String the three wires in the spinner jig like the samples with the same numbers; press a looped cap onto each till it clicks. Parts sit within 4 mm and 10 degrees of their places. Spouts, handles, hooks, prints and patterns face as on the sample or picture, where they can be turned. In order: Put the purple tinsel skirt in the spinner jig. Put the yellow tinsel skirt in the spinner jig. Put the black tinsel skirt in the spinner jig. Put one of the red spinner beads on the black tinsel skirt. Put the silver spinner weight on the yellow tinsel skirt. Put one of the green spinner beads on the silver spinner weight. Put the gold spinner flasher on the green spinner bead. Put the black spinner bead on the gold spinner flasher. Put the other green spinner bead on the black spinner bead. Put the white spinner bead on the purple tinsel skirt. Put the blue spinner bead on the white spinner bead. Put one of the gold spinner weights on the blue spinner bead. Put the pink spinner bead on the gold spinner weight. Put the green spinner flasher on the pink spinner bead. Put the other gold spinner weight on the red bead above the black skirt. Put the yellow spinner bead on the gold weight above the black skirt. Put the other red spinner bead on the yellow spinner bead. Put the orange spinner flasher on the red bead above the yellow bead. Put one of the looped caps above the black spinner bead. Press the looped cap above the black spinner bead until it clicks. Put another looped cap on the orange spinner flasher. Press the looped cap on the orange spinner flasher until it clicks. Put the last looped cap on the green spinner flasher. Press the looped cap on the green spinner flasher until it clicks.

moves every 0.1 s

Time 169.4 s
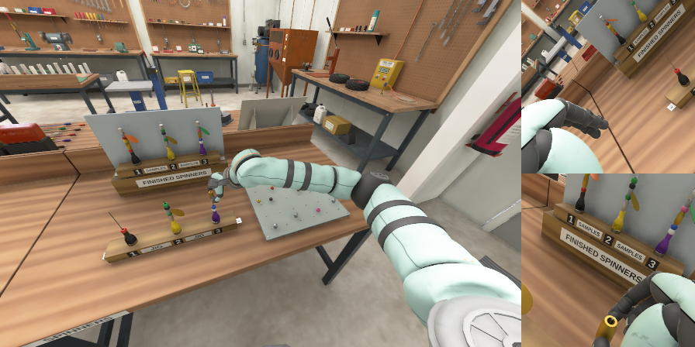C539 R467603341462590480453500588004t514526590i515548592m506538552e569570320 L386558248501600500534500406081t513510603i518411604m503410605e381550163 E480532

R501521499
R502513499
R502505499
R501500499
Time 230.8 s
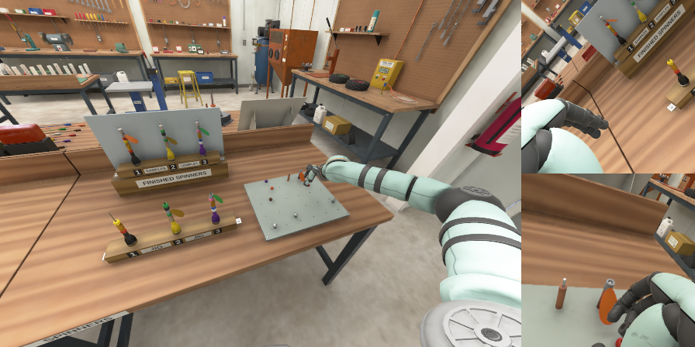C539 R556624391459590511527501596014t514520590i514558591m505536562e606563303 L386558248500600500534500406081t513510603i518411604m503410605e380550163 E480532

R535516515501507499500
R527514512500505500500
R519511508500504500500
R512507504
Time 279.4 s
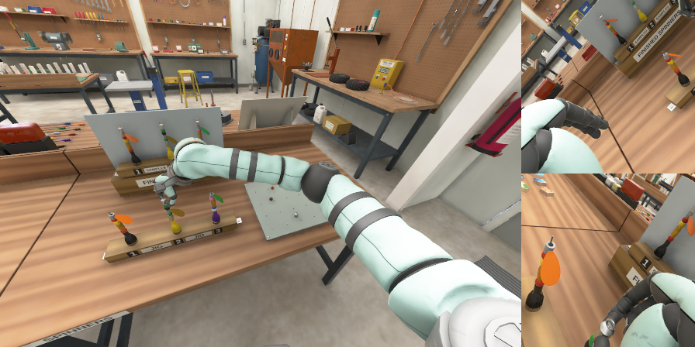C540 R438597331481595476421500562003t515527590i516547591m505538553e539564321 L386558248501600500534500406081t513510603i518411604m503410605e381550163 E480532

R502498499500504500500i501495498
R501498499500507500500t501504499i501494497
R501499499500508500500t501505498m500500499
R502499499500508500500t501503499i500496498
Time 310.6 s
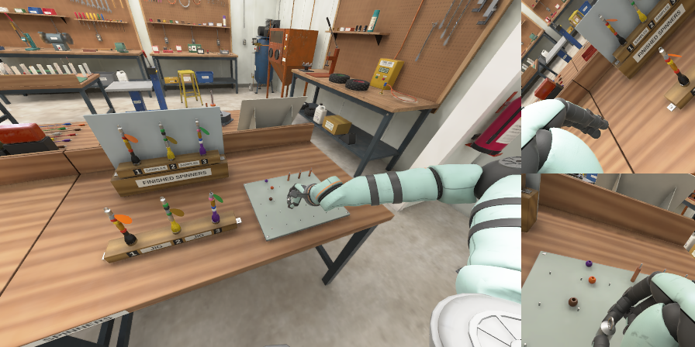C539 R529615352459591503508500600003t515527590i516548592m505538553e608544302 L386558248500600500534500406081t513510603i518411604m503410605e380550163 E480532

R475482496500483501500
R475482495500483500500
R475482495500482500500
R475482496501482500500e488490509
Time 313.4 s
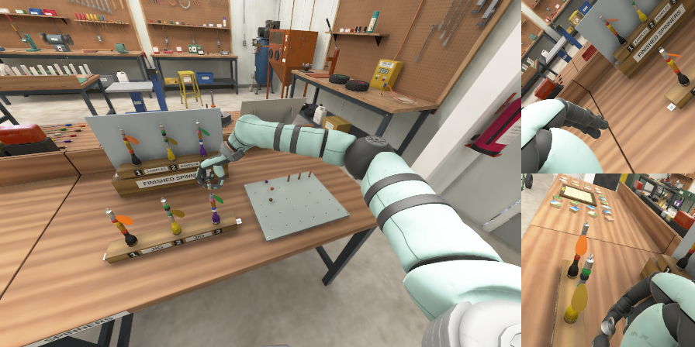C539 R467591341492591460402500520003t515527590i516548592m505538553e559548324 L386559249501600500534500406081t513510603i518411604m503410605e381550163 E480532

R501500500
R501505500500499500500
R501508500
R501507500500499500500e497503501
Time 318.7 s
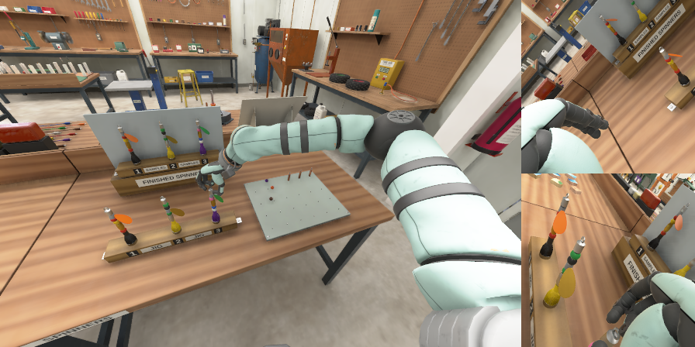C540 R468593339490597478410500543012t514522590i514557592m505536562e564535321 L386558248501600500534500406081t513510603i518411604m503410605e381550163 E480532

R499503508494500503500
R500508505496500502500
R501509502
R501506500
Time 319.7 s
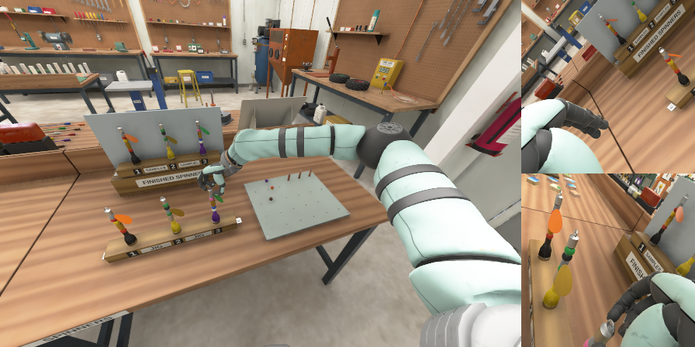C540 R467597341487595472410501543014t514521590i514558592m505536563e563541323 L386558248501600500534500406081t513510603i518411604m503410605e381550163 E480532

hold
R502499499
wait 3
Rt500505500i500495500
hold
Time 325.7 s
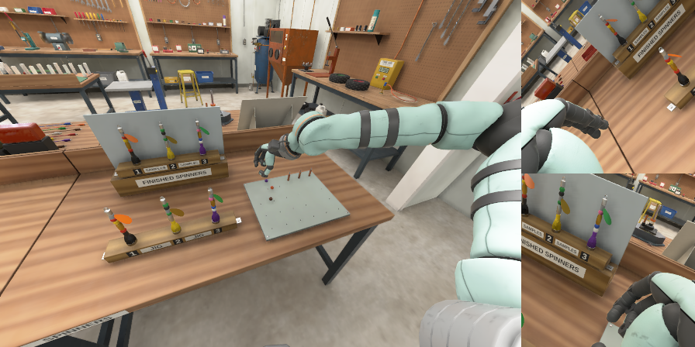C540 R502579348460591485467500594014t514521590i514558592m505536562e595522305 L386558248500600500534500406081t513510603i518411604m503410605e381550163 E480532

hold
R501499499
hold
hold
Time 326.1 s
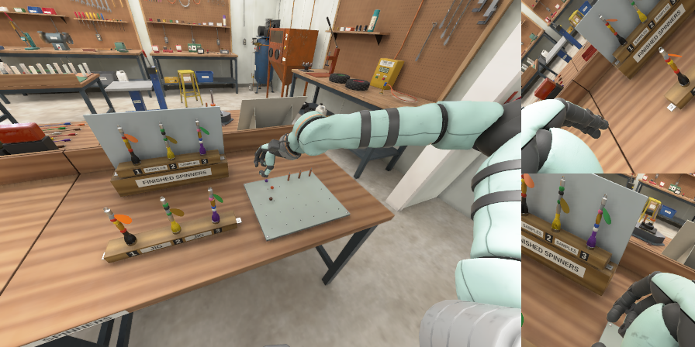C540 R502579348460591485466501594014t514521590i514558592m505536562e595522305 L386558248500600500534500406081t513510603i518411604m503410605e381550163 E480532

hold
hold
hold
hold
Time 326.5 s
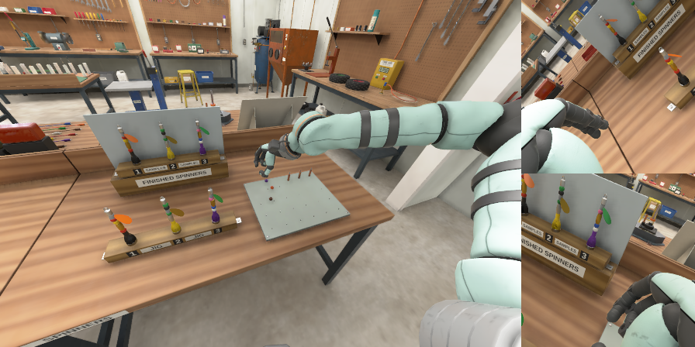C540 R502579348460591485466501594014t514521590i514558592m505536562e595522305 L386558248500600500534500406081t513510603i518411604m503410605e381550163 E480532

done
